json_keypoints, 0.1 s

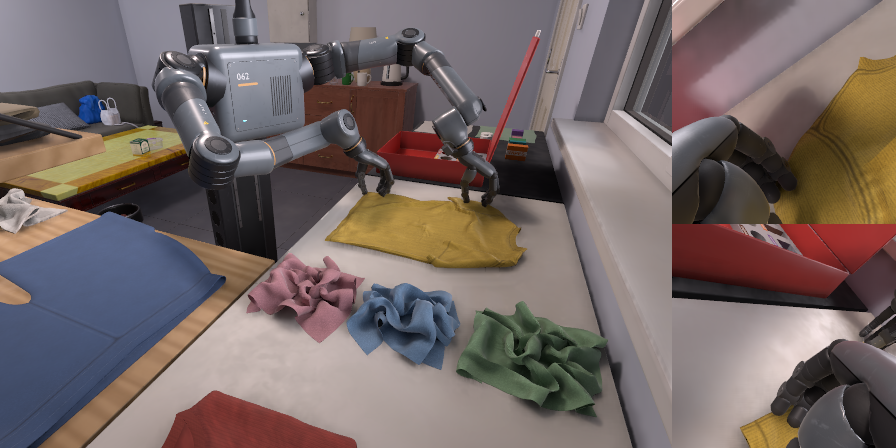R 376 180 785, 0 0 -100, 50 87 0, 29, tips 17 24 123, 26 69 124, 6 69 124, -15 69 121. L 615 347 781, -1 -1 -100, -84 -54 1, 31, tips 16 -23 124, 26 -70 125, 6 -70 125, -15 -71 121. Base. Camera 1045 -570 1199, -66 59 -47, 67 74 0
{"right": {"points": [376.6, 179.5, 904.6, 364.3, 158.5, 784.6, 388.5, 201.0, 784.6], "thumb": [16.6, 23.8, 123.4], "index": [25.5, 69.0, 124.3], "middle": [5.6, 69.4, 124.5], "ring": [-14.6, 69.3, 121.4]}, "left": {"points": [615.6, 349.0, 900.6, 593.6, 333.9, 780.9, 636.3, 360.9, 780.3], "thumb": [16.4, -23.1, 123.9], "index": [25.6, -70.1, 124.8], "middle": [5.6, -70.2, 124.9], "ring": [-14.7, -70.9, 121.1]}, "base": [0.0, 0.0, 0.000]}

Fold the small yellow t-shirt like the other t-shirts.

{"right": {"points": [376.2, 179.5, 900.9, 363.8, 158.2, 780.9, 388.3, 201.2, 780.9], "thumb": [16.7, 23.4, 123.4], "index": [25.6, 68.9, 124.4], "ring": [-14.4, 68.7, 121.3]}, "left": {"points": [615.7, 349.2, 897.6, 593.8, 334.0, 777.9, 636.5, 361.1, 777.3], "thumb": [16.5, -22.8, 123.9], "index": [25.5, -70.2, 124.8], "middle": [5.6, -70.3, 124.9], "ring": [-14.6, -71.0, 121.1]}}
